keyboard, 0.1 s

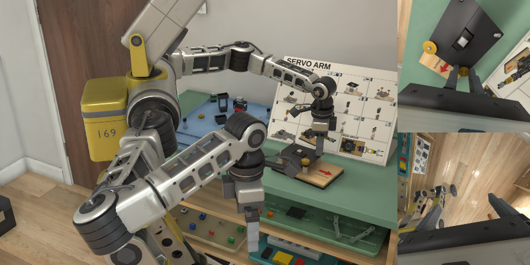R 59 627 793, 0 100 0, 9 0 -100, 110. L 335 807 1382, 0 100 0, 29 0 96, 24. Base. Camera 876, -3 46 89, 100 6 0

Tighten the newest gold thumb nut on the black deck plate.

L> e1 x9
